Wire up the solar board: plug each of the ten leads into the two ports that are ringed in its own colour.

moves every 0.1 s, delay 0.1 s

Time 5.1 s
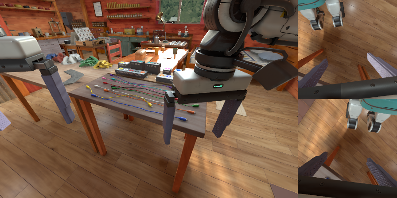C533 R528563300500600500401500484128e602507289 L436548297500600500401500483128e387494242 E491533

hold
B503500504
B511500515
B522501529
L499501501 B533501543
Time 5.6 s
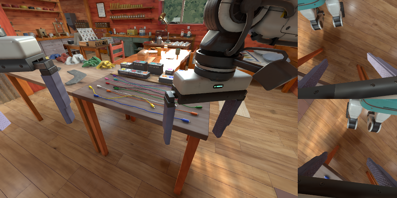C532 R528562300500600500401500484128e602507287 L436548297500600500401500483128e387494242 E491533

B542502555
R499500501 B548503563
B552503568
L498500500 B554503571
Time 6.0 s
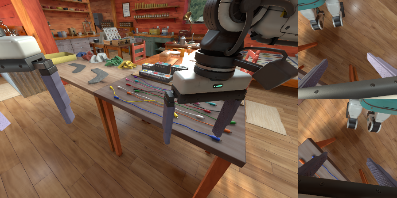C533 R528562300500600500401500484128e604507284 L436548297500600500401500483128e388494242 E491533

L499500500 B553503570
R499500500 B549503566
B543503558
R500500499 B536502548
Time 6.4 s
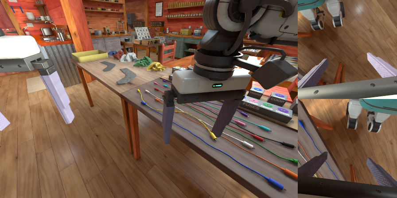C533 R528562300500600500401500484128e603506284 L436548297500600500401500483128e388494241 E491533

B527501536
R501500499 B517501522
L501499499
R501499499 L502499500 B507500497
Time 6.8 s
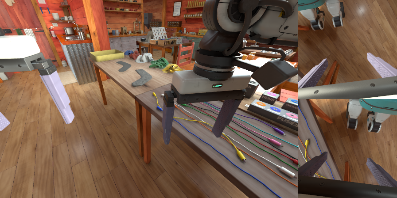C533 R528563300500600500401500484128e602506288 L436548297500600500401500483128e387494241 E491533

B516499491
B529499487
L499502502 B540499482
B550499478
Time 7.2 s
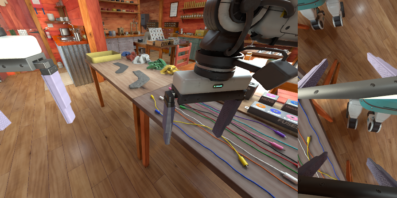C533 R528562300500600500401500484128e602507289 L436548297500600500401500483128e387494242 E491533

R501501500 B557499475
B561499473
B564499471
B564498471
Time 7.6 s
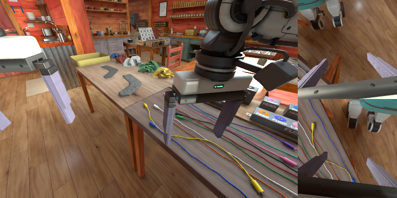C533 R528563300500600500401500484128e602507287 L436548297500600500401500483128e387494237 E491533

R500500501 B563498472
L501500500 B559498473
B553499475
B545499479
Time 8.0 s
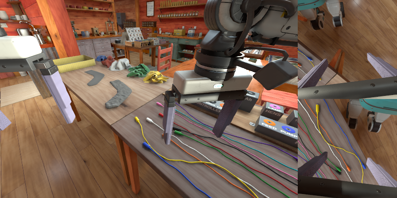C533 R528563300500600500401500484128e601507287 L436548297500600500401500483128e387494238 E491533

B536499484
B526500488
B515500493
L499499498 B505500496
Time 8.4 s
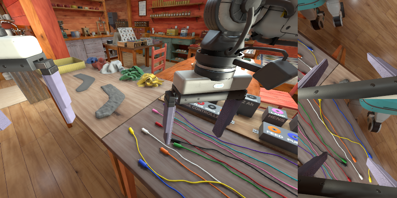C533 R528563300500600500401500484128e602507289 L436548297500600500401500483128e387494242 E491533

B500500492
B500500482
B502500471
L501501502 B504500460
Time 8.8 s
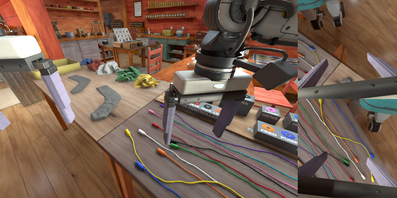C533 R528563300500600500401500484128e601507290 L436548297500600500401500483128e387494240 E491533

L501500501 B505500451
R501500500 B506500443
L501500500 B506500436
B506500430
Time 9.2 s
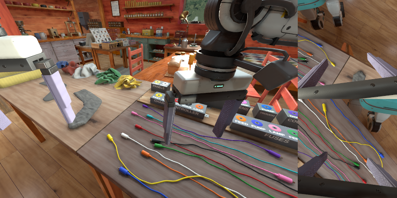C533 R528563300500600500401500484128e600507291 L436548297500600500401500483128e387494239 E491533

B506499426
B506499423
B506500423
B506500424
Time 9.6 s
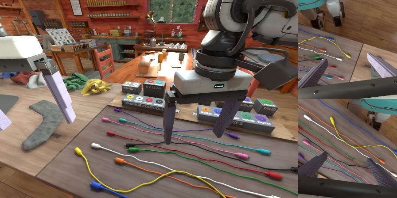C533 R528563300500600500401500484128e599507291 L436548297500600500401500483128e386494238 E491533

B506499426
B506499429
B505500434
B505500441
